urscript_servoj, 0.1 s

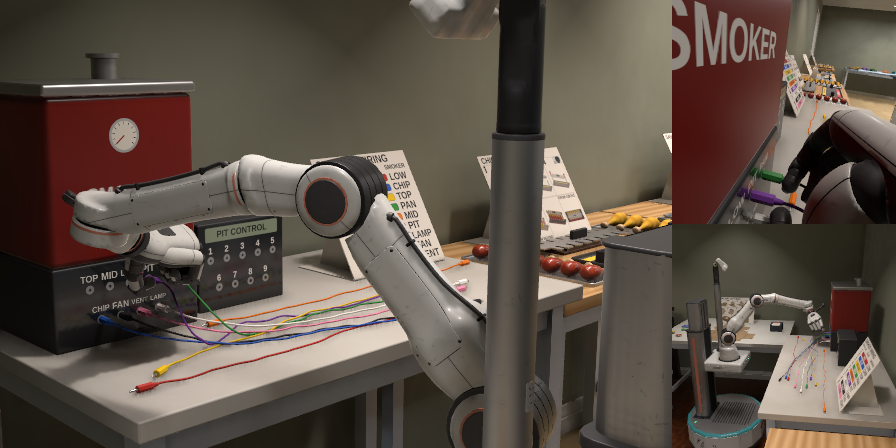R joints -20 34 71 -91 93 107, 802 29 101, 51 -26 -82, -4 -96 28, 7, tips 25 46 154, 25 88 156, 9 62 104, -14 58 89, -30 56 83. Torso joints 349. Base. Camera -615 939 522, 71 -68 -18, -69 -72 0
servoj([-0.3550, 0.5854, 1.2353, -1.5838, 1.6305, 1.8629])
rq_move(242)
set_thumb([0.025, 0.046, 0.154])
set_index([0.025, 0.088, 0.156])
set_middle([0.009, 0.062, 0.104])
set_ring([-0.014, 0.058, 0.089])
set_little([-0.030, 0.056, 0.083])
set_torso([0.349])
set_base([0.000, 0.000, 0.0000])

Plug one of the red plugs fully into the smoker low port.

servoj([-0.3761, 0.4973, 1.3190, -1.5884, 1.6480, 1.8568])
rq_move(243)
set_thumb([0.024, 0.047, 0.154])
set_index([0.025, 0.087, 0.156])
set_middle([0.009, 0.062, 0.105])
set_ring([-0.014, 0.058, 0.092])
set_little([-0.030, 0.056, 0.084])
